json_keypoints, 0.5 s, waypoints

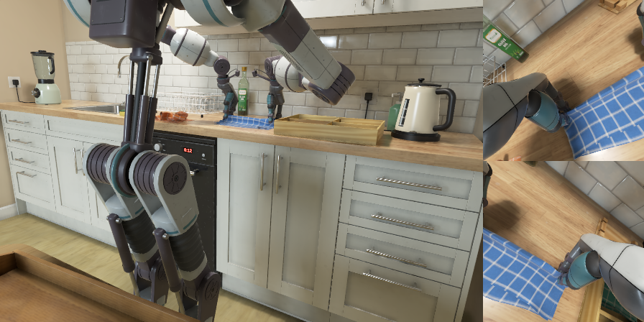R 736 -35 945, -35 0 -94, 94 -1 -35, 0, tips 21 47 154, 32 63 155, 5 61 155. L 740 212 945, -34 1 -94, -94 -1 34, 0, tips 22 -45 153, 34 -62 155, 6 -60 153. Base. Camera -654 -606 1128, 86 45 -25, 47 -88 3
{"right": {"points": [778.0, -34.8, 1057.2, 727.1, -34.8, 948.1, 745.8, -34.9, 941.2], "thumb": [20.6, 47.2, 154.4], "index": [31.6, 62.5, 155.0], "middle": [5.3, 61.2, 154.6]}, "left": {"points": [780.1, 211.2, 1058.0, 730.2, 212.4, 948.4, 749.0, 212.5, 941.7], "thumb": [22.1, -45.4, 152.8], "index": [33.8, -61.7, 154.8], "middle": [6.4, -59.8, 153.3]}, "base": [0.0, 0.0, 0.000]}

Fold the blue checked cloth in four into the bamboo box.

{"right": {"points": [788.0, -36.0, 1057.4, 715.8, -36.0, 956.0, 777.1, -36.6, 933.5], "thumb": [21.5, 25.2, 152.4], "index": [29.4, 91.4, 154.3], "middle": [5.5, 90.1, 154.0]}, "left": {"points": [789.6, 212.8, 1058.9, 718.3, 213.9, 957.0, 780.2, 214.3, 934.9], "thumb": [21.8, -23.7, 153.0], "index": [30.1, -90.8, 154.5], "middle": [5.4, -91.3, 154.4]}, "base": [0.0, 0.1, 0.000]}
